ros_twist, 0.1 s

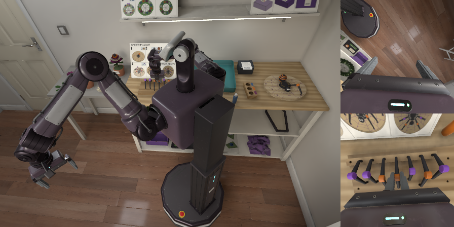R 653 -265 80, 20 -21 -96, -72 -69 0, 13. L 192 589 319, 0 0 -100, 0 100 0, 110. Base. Camera -392 420 1031, 55 -40 -74, -65 -76 -7

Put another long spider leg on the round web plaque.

right_twist: {linear: {x: -0.001, y: -0.003, z: 0.081}, angular: {x: 0.00, y: 0.00, z: 0.00}}
right_gripper: {position: 0.000}
left_twist: {linear: {x: 0.000, y: 0.000, z: 0.000}, angular: {x: 0.00, y: 0.00, z: 0.00}}
left_gripper: {position: 0.110}
cmd_vel: {linear: {x: 0.000, y: 0.000}, angular: {z: 0.00}}
